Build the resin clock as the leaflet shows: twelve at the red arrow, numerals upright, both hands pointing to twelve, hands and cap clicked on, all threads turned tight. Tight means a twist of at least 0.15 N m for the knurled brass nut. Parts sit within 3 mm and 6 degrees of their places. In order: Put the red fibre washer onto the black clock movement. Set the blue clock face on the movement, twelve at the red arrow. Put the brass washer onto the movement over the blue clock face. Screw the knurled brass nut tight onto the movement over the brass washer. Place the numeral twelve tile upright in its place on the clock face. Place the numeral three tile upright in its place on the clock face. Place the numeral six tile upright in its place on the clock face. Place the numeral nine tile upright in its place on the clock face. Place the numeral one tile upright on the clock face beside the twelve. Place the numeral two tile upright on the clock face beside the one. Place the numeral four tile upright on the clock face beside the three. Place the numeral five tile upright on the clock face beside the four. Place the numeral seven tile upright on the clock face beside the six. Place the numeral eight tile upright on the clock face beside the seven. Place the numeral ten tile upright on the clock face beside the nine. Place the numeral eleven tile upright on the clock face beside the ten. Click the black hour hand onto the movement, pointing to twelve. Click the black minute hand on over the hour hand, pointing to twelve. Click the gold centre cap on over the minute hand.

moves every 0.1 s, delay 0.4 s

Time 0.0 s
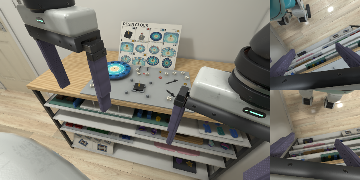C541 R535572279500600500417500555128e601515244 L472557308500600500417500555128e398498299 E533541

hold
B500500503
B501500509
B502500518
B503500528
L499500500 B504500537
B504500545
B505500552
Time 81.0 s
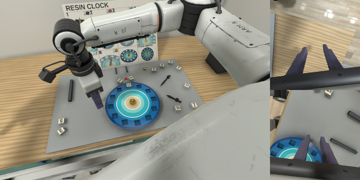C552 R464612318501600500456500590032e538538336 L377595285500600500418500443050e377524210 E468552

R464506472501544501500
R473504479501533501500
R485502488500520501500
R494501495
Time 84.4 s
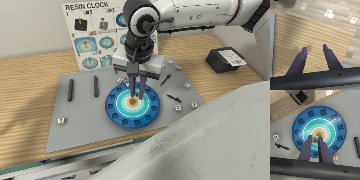C552 R506601321499600500403499523019e581537333 L377595285500600501418500443050e377524210 E468552

R501504501
R500500500500500500500
hold
R500500500
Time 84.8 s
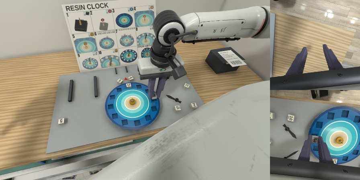C552 R521611326500600500402500481019e596541326 L377596285500600500418500443050e377524210 E468552

R500503500
R500506500
R499506500
R499505500
R500504500
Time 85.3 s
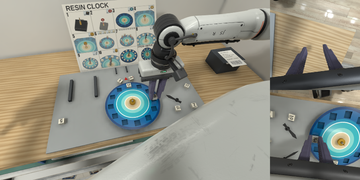C552 R521612326500600500402500480019e596541326 L377596285500600500418500443050e377524210 E468552

R500503500
hold
R500501500
hold
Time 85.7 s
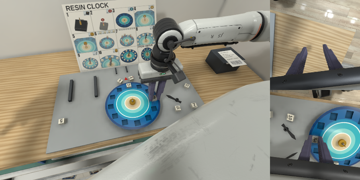C552 R521614326500600500402500480019e596542326 L377596285500600500418500443050e377524210 E468552

hold
R500501500500500500510
R500501500500500500509
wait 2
R501493502
R502481505500501500500
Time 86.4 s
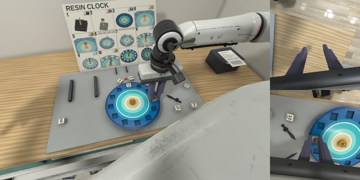C552 R521615326500600500402500480019e596542326 L377596285500600500418500443050e377524210 E468552

R505478518500504500500
R510485537500509500500
R514494551500512500504
R516501555500513500500
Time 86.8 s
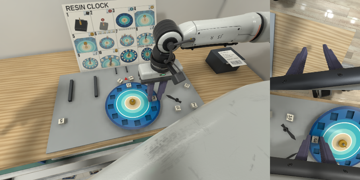C552 R521614327500600500402500480028e596542326 L377596285500600500418500443050e377524210 E468552

R516507554500513500500
R516510554500513500500
R515512554501513499500e490500507
R515513554501513499500
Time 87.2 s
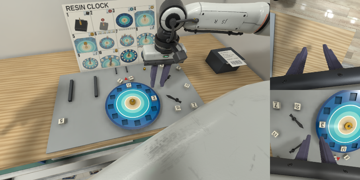C552 R525607341500600500400500492028e599540325 L377596285500600501418500443050e377524210 E468552

R513512548501511500500
R510511535501508500500
R505507521502505500500
R502503508
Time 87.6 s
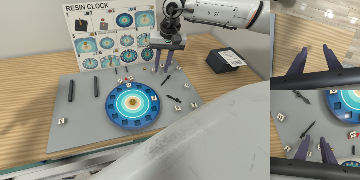C552 R532611365500600499401500513032e596541326 L377596285500600501418500443050e377524210 E468552

hold
hold
R499509500
R500516501500500499481
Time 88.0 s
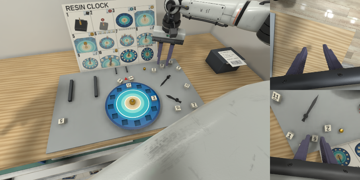C552 R537616381500600499403500525032e591542329 L377596285500600500418500443050e377524210 E468552

R500513500
R500505500
hold
hold
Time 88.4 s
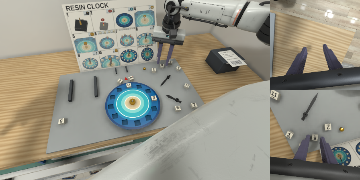C552 R537617381500600500403499526032e591542329 L377596285500600501418500443050e377524210 E468552

hold
hold
hold
R496491492500499500490
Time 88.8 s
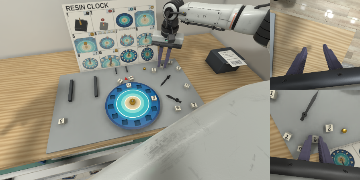C552 R537621382500600500403500526019e590544329 L377596285500600500418500443050e377524210 E468552

R492481481500497500500
R486478466500494500500
R481482454499492500500
R479486448499492500500
R478489446499492500500
R478493445499491500500e500495501
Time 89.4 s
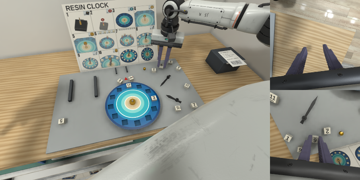C552 R536617377500600501403500524019e592542328 L377596285500600500418500443050e377524210 E468552

R477495445499491501500e495496504
R477496444499491501500e490499505
R477498445499491500500e483500509
R477499445499491500500e477499512
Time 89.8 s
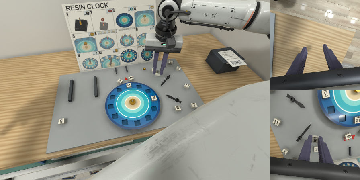C552 R527610356501600501401500512019e596541326 L377596285500600500418500443050e377524210 E468552

R477501445498491500500e471499513
R478503445499491500500e464501514
R479506448499491500500e459503514
R484509460499493500500e466503511
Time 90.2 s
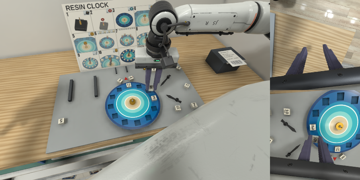C552 R516608331500600502400500498019e591539329 L377595285500600500418500443050e377524210 E468552

R489510474499496500500
R494507488
hold
R500500500499500501500
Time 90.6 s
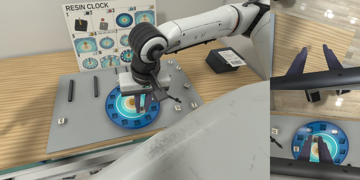C552 R507609308500600501401501484019e576540335 L377596285500600500418500443050e377524210 E468552

hold
hold
R500503500
R500506500
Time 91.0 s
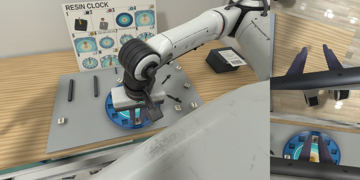C552 R503612301500600500402500480019e569541337 L377595285500600500418500443050e377524210 E468552

R500507500
R500506500
R500504500
R500503500
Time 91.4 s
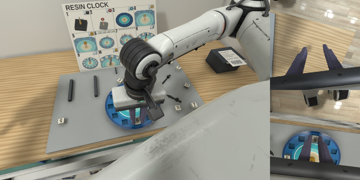C552 R504612301500600500402500480019e570541337 L377595285500600500418500443050e377524210 E468552

hold
hold
R500500500
hold
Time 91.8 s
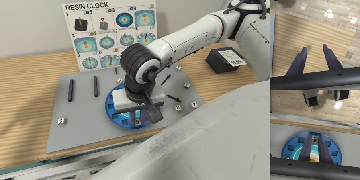C552 R504615301500600500402500480019e570542337 L377595285500600500418500443050e377524210 E468552

hold
hold
R500500500500500500510
R500500500500500500509
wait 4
R500496501
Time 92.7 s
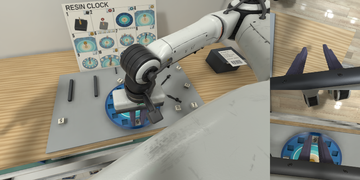C552 R504615301500600500402500480019e569542337 L377595285500600500418500443050e377524210 E468552

R501485503
R506480512500502500500
R516488531500505499500
R524498547500508499504
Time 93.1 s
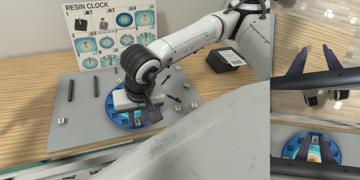C552 R504614301500600500402500480028e569542337 L377595285500600500418500443050e377524210 E468552

R527502553500509500500
R527503553501509500500
R527504552501508500500
R527504552501508500500
